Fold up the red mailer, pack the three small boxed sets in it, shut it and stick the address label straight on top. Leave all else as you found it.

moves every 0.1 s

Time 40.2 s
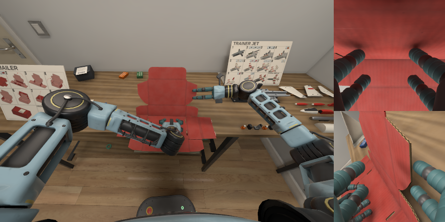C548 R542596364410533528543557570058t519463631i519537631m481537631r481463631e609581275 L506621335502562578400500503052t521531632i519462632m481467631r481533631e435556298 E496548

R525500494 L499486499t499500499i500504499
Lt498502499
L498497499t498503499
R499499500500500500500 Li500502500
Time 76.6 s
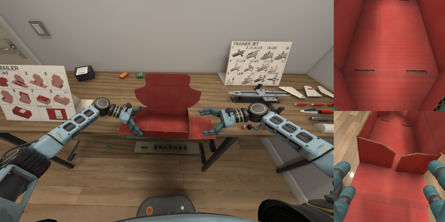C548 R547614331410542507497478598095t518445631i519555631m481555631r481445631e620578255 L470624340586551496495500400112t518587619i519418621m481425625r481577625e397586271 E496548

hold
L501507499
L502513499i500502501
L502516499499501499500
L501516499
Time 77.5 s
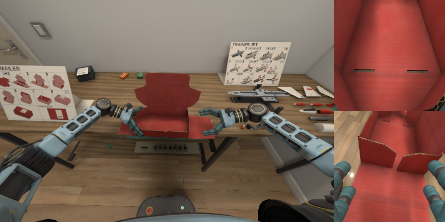C548 R547614332410542507498478597095t518445631i519555631m481555631r481445631e620579257 L470625342587550495494499400112t518588618i519418621m481421623r481579623e399587274 E496548

Lr500496503
L500515499500500500500t500498501m500507504r500495503
Lm500508504
Lr500494504
R501501499505496498500t500512500i500487500m500489500r500512500 L500514498t500498502i500502501m500509505
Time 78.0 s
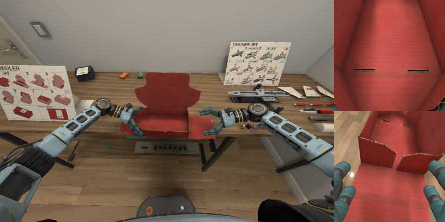C548 R547614332410542507498478597095t518445631i519555631m481555631r481445631e620579257 L470625342586550495495500400112t518588618i519418621m481422623r481580623e398587273 E496548

R506502493515489494500 L500513498r500493505
R511503488524482490500t500512500i500488500m500489500r500511500 L500512498m500510505r500492505
R514503485529478488500i500490500m500489500r500511500
R515502484530476487500t500505500i500495500m500496500r500504500 Lt500497502m500511505r500491504
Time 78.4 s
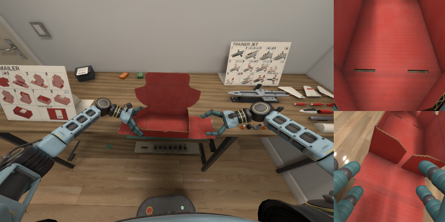C548 R550614328413549503479457588068t518458631i519542631m481543631r481457631e621576255 L470625342586550495494499400112t518588619i519419621m481422623r481580624e398587273 E496548

R515502483530475487500t500505500i500495500m500496500r500504500
R515503482530475487500t500502500i500498500 Lm500512506r500491505
R515503482531476487500t500505499i500492499m500492499r500508499 Lr500490505
R515503482531476487500t500502500i500498500m500498500r500502500 Lm500513506
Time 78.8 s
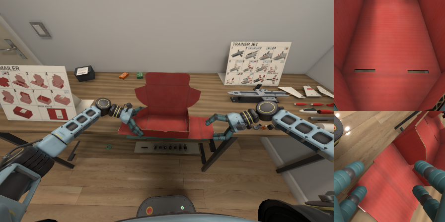C548 R556616322421561500450436558059t518462631i519537631m481539631r481462631e624569252 L470625342586550495494499400112t518587619i519419621m481422623r481579623e398587273 E496548

R514503482531476487500t500506499i500492499m500493499r500507499 Li500501500m500514506
R513505483529477488500t500499500i500502500m500501500r500499500e504434498 Lm500514507r500489506e501504498
R511508484526479489500e500441498 Li500501501m500515507
R508516489520484491500e499468498 Lm500516507
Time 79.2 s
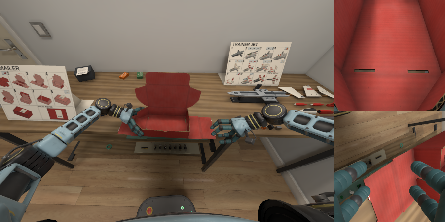C548 R560617317429570503432430523053t518465630i519534631m481535631r481465631e626548250 L470625342586550495494499400112t518587619i519419621m481422624r481579623e398587273 E496548

R502526494 Lt501498501m500516507
R492528498504495497500 Lr500488506
R481521501 Lm500517508
R476509502500500499500 Lm500518508r500487506
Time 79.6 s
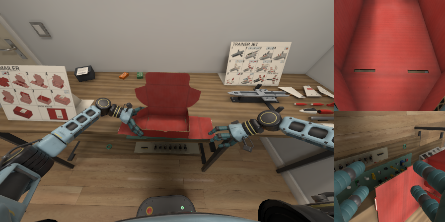C548 R560626314433574504426433505058t518463631i519536631m481537631r481464631e626553250 L470625342586550495495499400112t519587619i519418621m481422624r481579624e398586273 E496548

R475496503 Lt500499502
R480484504 Lm500519507
R487473507 Lr500486506
R490465513500500499500 Li500501500m500520507
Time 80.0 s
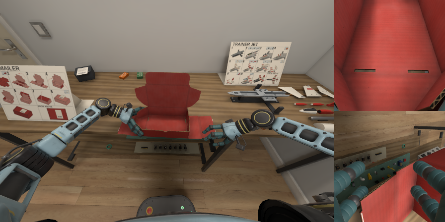C548 R553622315434575505426433505058t518463631i519537631m481537631r481463631e626559250 L470625342586550495495499400112t519588619i519419621m481423624r481579623e398586273 E496548

R488459522500500498500 Lt500504496i500504502m500508504r500491504
R484457529500500497500 Lt500502498i500508504m500509504r500489505
R479458533500500496500 Lm500508505
R472460534500500495500 Lm500508504r500490505
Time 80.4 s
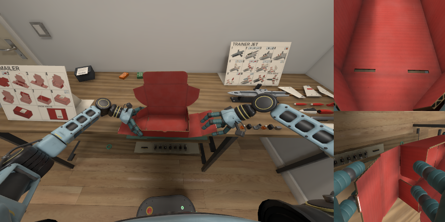C548 R549608323436576505424436505058t518462631i519537631m481537631r481462631e623571256 L470625342587550495495499400112t518591616i519420621m481422623r481579623e398587273 E496548

R466463534500500494500 Li500507504
R460466531500500495500
R455471527500500496500t500501501
R456477520
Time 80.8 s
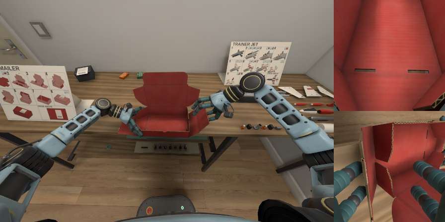C548 R539598333440580504420440506059t518462631i519537631m481537631r481462631e611580274 L470625342587550495495500400112t518591616i519420622m481423624r481579623e398587273 E496548

R462484514t500502501r500502500
R484494507
R517506502
R546514498r500501500
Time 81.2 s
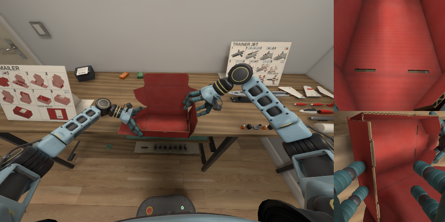C548 R531593337441581504419441506058t518463632i519537631m481537631r481463631e606581280 L471625341587550495495500400112t518591616i519421622m481423624r481579623e399587273 E496548

R563516496500500501500r500499500
R568514495500500501500t500501499r500499500
R568514496
R566518496t500500499
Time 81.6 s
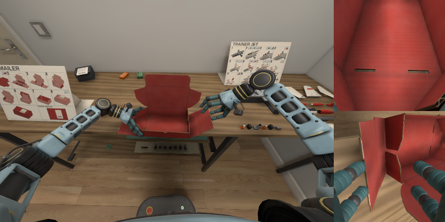C548 R552598335440580505420440506056t518464631i519537631m481537631r481463631e616577267 L470625342587550495495499400112t518591616i519422623m481422623r481579623e398587273 E496548

R563523496t500499500
R556533496499500498500e515483475
R547544497499500496500e510488481
R527548499
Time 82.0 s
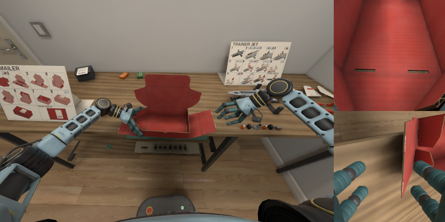C548 R572608334440580504420440506057t518463631i519537631m481537631r481463631e622571258 L470625342586550495495499400112t518591616i519422623m481422623r481579623e398587273 E496548

R502542500500500499500
R478528502500500503500
R463513503501500507500
R458500503501500509500
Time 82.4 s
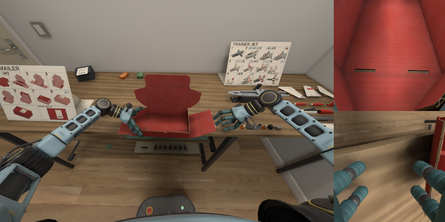C548 R569619334439579504421439505057t518463631i519537631m481537631r481463631e620576258 L470625342586550495495499400112t518591616i519422623m481422623r481579623e398587273 E496548

R459491503501500509500
R461486503500500508500
R461485504500500507500
R461487504500500505500i500501501
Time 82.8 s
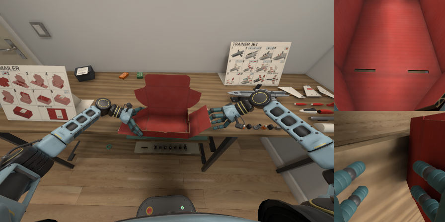C548 R557616335432573505427432505057t518463631i519537631m481537631r481463631e618580261 L470625342586550495495499400112t518591616i519422623m481422623r481579623e398587273 E496548

R459491504
R460496503
R461501503
R466504503
